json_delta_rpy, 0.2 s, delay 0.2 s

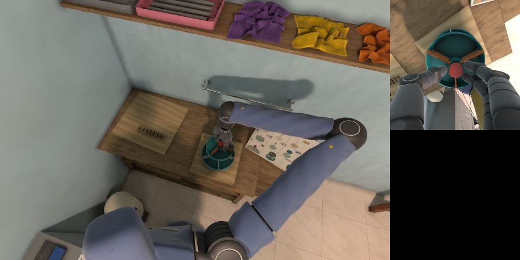R 598 -357 271, 0 0 -100, -85 -53 0, 36, tips 0 -29 177, 15 29 178, -15 29 178. Base. Camera 108 -148 1371, 48 -5 -88, -11 -99 0

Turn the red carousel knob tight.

{"arm": {"position": {"x": -0.8, "y": 0.1, "z": 0.1}, "rotation": {"roll": -0.5, "pitch": 0.2, "yaw": 21.0}}}
